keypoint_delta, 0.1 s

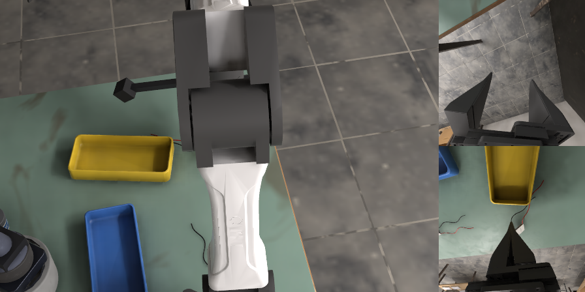R -69 804 652, -1 100 -2, -18 2 98, 0. L -378 740 944, -4 100 -5, -90 -2 44, 75. Camera 847, -3 78 63, 100 4 0

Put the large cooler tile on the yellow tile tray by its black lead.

R498465503501500503500500502
